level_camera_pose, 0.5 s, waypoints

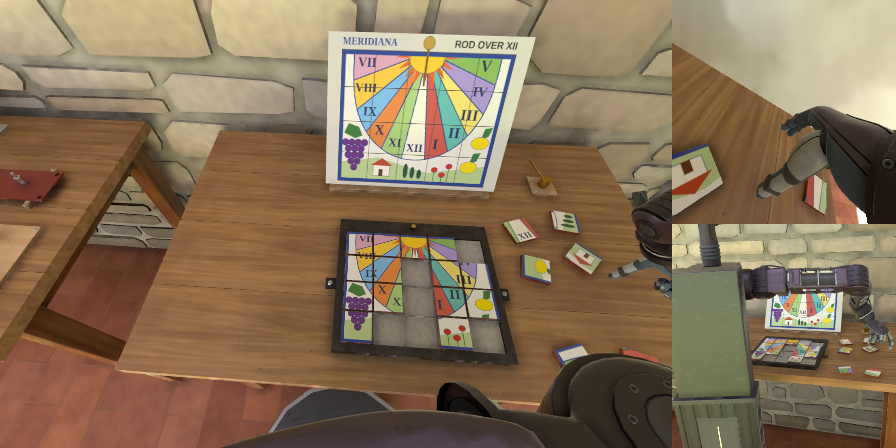R 567 525 226, -1 100 -1, 93 0 -36, 75, tips 13 -5 105, 20 83 106, 6 83 105, -8 34 56, -18 33 50. Base. Camera 1433, 0 83 56, 100 0 0
R642631307499600499593500464075t500500500i500500500m500500500r500500500l500500500 B500500500

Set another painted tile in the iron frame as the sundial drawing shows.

R634636352500600500597500477075r500500499
